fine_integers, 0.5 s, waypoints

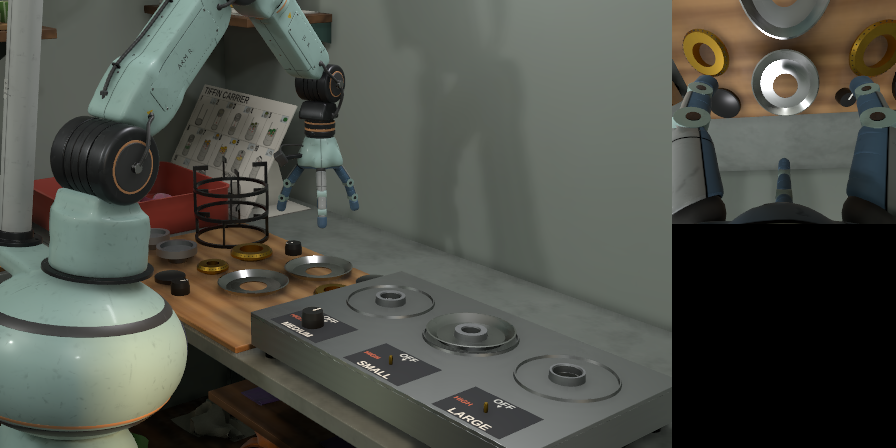R 490 157 140, -2 -1 -100, 55 83 -2, 142, tips 0 -85 146, 73 43 145, -73 42 145. Base. Camera -638 -1339 673, 59 75 -29, 79 -61 1
48985,15744,14039,-9020,-29968,272,14210,0,-8456,14566,7272,4267,14547,-7257,4226,14550,0,0,0

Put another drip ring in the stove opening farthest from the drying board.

48913,15847,5092,-9041,-30038,20,14210,0,-8256,14566,7172,4167,14547,-7226,4220,14530,29,1,-1
